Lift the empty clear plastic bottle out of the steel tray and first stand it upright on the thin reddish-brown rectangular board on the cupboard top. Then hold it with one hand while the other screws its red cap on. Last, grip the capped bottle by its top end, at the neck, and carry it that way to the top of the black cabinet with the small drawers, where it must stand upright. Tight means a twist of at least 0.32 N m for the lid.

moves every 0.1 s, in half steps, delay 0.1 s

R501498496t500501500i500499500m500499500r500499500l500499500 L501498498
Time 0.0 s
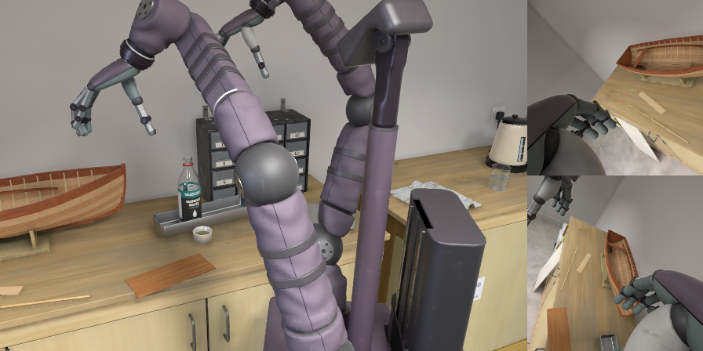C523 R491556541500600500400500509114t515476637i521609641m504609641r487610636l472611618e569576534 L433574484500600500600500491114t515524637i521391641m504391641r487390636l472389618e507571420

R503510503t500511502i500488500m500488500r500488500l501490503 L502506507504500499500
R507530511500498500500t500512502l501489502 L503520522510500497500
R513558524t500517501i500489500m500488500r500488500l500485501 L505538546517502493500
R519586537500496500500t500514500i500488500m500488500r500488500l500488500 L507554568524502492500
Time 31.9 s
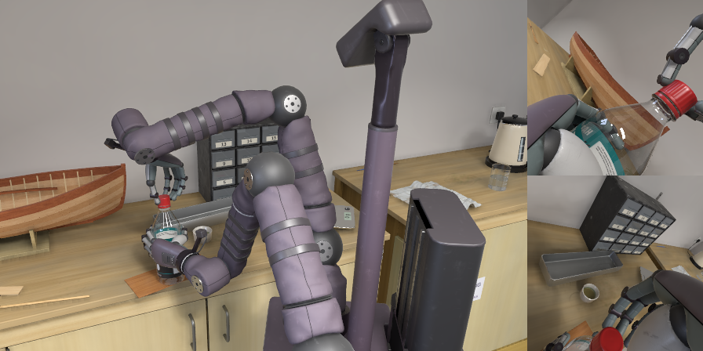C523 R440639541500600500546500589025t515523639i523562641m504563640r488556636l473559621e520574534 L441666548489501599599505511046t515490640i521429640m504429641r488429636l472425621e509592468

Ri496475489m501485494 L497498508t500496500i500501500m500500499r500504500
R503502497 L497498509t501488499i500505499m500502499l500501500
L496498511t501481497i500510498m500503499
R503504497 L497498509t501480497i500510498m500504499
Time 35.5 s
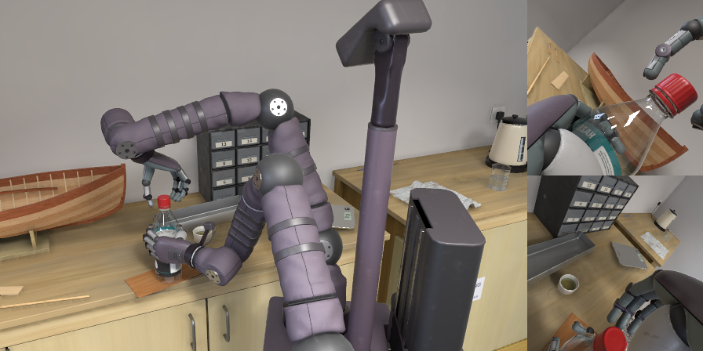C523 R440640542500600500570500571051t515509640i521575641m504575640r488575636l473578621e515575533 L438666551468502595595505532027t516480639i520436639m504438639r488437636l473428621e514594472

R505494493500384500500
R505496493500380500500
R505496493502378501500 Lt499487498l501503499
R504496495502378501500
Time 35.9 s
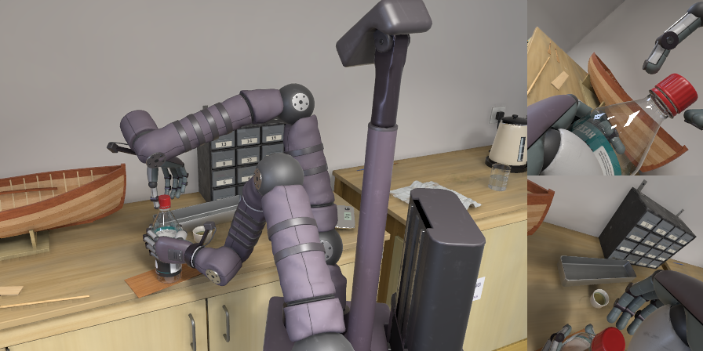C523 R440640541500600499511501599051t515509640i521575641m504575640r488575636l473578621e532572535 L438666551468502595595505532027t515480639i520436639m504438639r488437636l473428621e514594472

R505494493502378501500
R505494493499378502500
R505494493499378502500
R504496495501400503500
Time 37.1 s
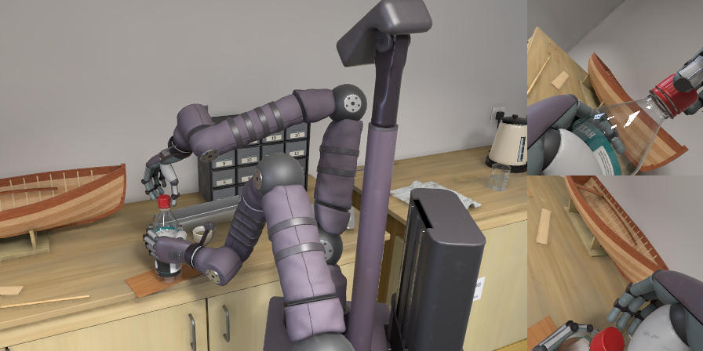C523 R441639540500600500416500555051t515509640i521575641m504575640r488575636l473578621e557573536 L438666551468502595595505532027t515479638i520436639m504438639r488437636l473428620e514594472

R499498502
R499498502i500495500m500495500r500495500l500495500
R499498502i500495500m500495500r500495500l500495500
Rt500501500i500495500m500495500r500495500l500495500
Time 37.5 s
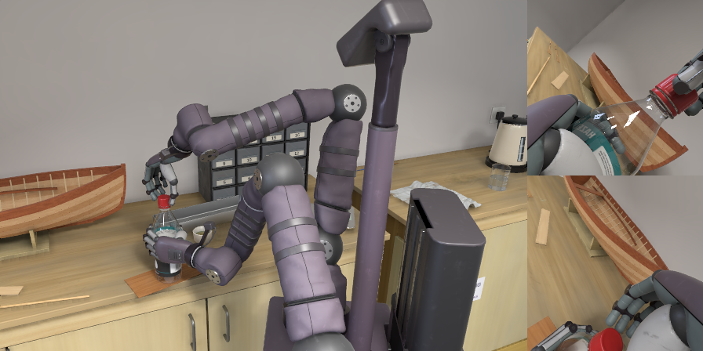C523 R440639541500600500416500555040t515514640i521569641m504568640r488569636l473572621e557573536 L438666551468502595595505532027t515479638i520436639m504438639r488437636l473428620e514594472

Rt500503500i500495500m500495500r500495500l500495500
Rt500504500i500495500m500495500r500495500l500495500
Rt500505500i500495500m500495500r500495500l500494500
Rt500505500i500495500m500495500r500495500l500494500
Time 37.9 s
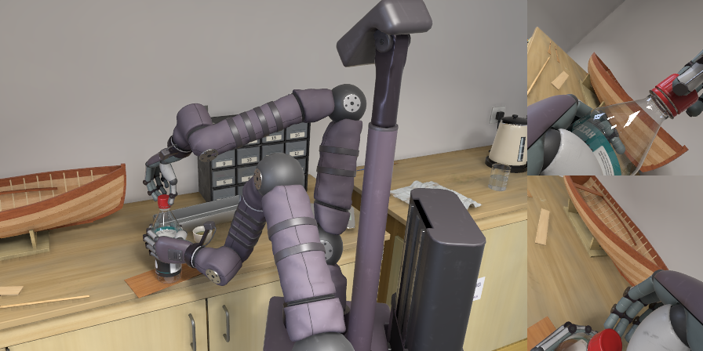C523 R440639541500600500416500555031t515517640i521563641m504562641r488562636l473565621e556573537 L438666551468502595595505532027t515480638i520436639m504438639r488437636l473428620e514594472

R503498497500504500500t500507499i500497499m500499500r500495500l500495500
R503498499500520500500t501522495i500490496m500495498
R503498499500538500500t503536488i499482492m500491495
R501498498500550500500t504539486i499479491m500489494
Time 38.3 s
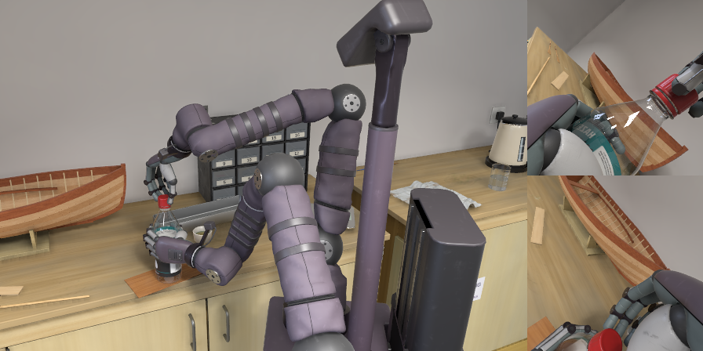C523 R441639541500600500422500563027t514520639i522561641m504562641r488557636l473560621e555573536 L438666551468502595595505532027t515479638i520436639m504438639r488437636l473428620e514594472

R501498498500556500500t505539486i498477490m501486494r500498500l500497500
R501498498500552500500t507537487m501484494
R501498498501546498500r500498500
R503498499501540498500t512537487i497478491
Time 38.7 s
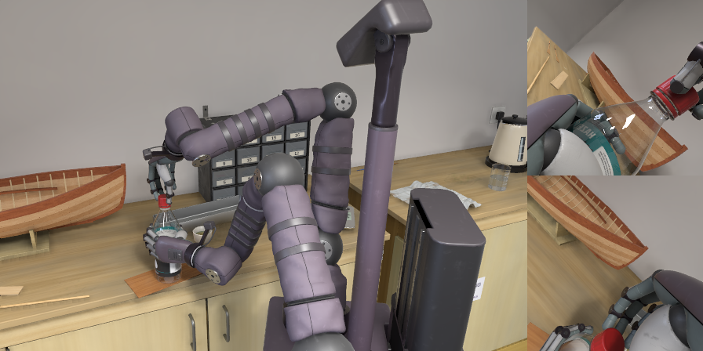C523 R440639541500600500445500583025t507522639i522560640m505564641r488555636l473557621e549572536 L438666551469502595595505531027t514480638i520436639m504438639r488437636l473428620e514594472

R503498499500534500500
R503498499500522500500t517537487 Lt502487498i500505499l500503500
Rt519538486
hold
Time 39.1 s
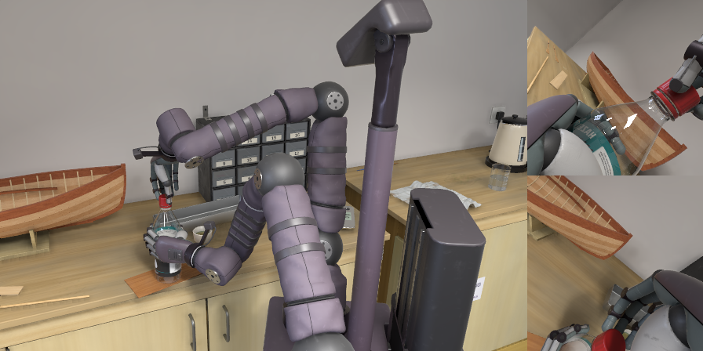C523 R440639541500600500457500590024t505522639i523559640m505564641r488555636l473557621e545572535 L438666551469502595595505531027t514480638i521437639m504438639r488437636l473428620e514594472

Rt521538486m500482492
hold
Rt523538485
R503498499500510500500
R503498499500524500500
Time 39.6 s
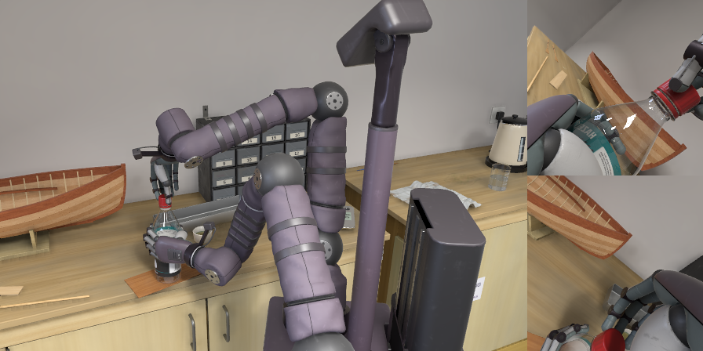C523 R440639541500600500458500591024t507522639i523559640m505564641r488555636l473557621e545572535 L438666551469502595595505531027t515480638i521437639m504438639r488437636l473428620e514594472

R503498499500534500500
R503498497500536500500i496478490
R503498497501530498500
hold
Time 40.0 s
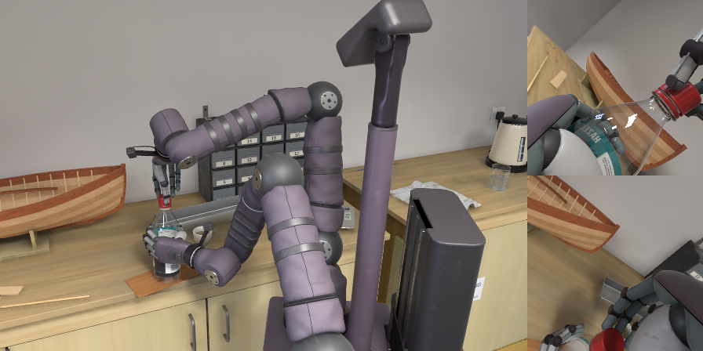C523 R440639541500600500474500597025t510522639i523560641m505563641r488555636l473557621e540572535 L438666551469502595595505531027t516479638i521437639m504438639r488437636l473428620e514594472

hold
hold
hold
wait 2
Rt510520495i497487495m499491496
